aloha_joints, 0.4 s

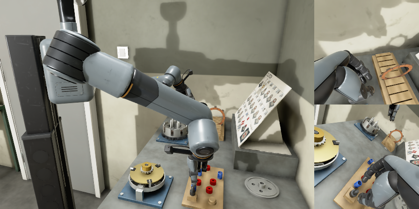R joints 28 98 -56 99 139 -47 -84, 438 -432 94, 0 0 -100, 40 92 0, 13, tips 17 26 124, 25 67 125, 6 43 75, -13 40 67. L joints 38 31 -44 98 17 -88 131, 660 106 170, 38 -45 -81, -41 -87 29, 13, tips 16 -32 123, 25 -61 125, 6 -61 125, -13 -40 67. Torso joints 715. Base. Camera 194 -963 524, 22 93 -30, 97 -23 -1
[0.660, 0.537, -0.771, 1.707, 0.291, -1.537, 2.291, 0.13, 0.016, -0.032, 0.123, 0.025, -0.061, 0.125, 0.006, -0.061, 0.125, -0.013, -0.040, 0.067, 0.490, 1.717, -0.980, 1.737, 2.424, -0.812, -1.461, 0.13, 0.017, 0.026, 0.124, 0.025, 0.067, 0.125, 0.006, 0.043, 0.075, -0.013, 0.040, 0.067, 0.715, 0.000, 0.000, 0.000]

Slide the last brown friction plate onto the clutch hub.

[0.836, 0.458, -0.991, 1.394, 0.043, -1.387, 2.282, 0.13, 0.016, -0.032, 0.123, 0.025, -0.061, 0.125, 0.006, -0.061, 0.125, -0.013, -0.040, 0.067, 0.489, 1.720, -0.980, 1.741, 2.425, -0.810, -1.461, 0.13, 0.017, 0.026, 0.124, 0.026, 0.067, 0.125, 0.006, 0.043, 0.075, -0.013, 0.040, 0.067, 0.715, 0.000, 0.000, 0.000]
